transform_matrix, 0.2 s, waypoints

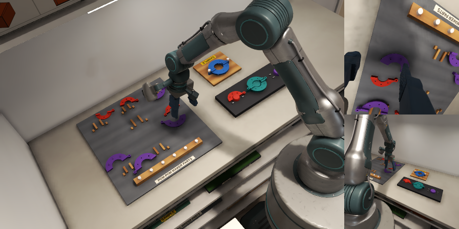R 543 198 69, -1 21 -98, -2 98 21, 81. Base. Camera -143 602 1074, 54 -30 -78, -60 -79 -11
matrix: -1.000 -0.020 -0.014 0.543 -0.023 0.978 0.207 0.198 0.009 0.207 -0.978 0.069; gripper: 0.081
base: 0.000 0.000 0.000

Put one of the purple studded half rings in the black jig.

matrix: -1.000 -0.002 -0.006 0.551 -0.003 0.973 0.232 0.225 0.006 0.232 -0.973 0.051
base: 0.001 0.000 0.000
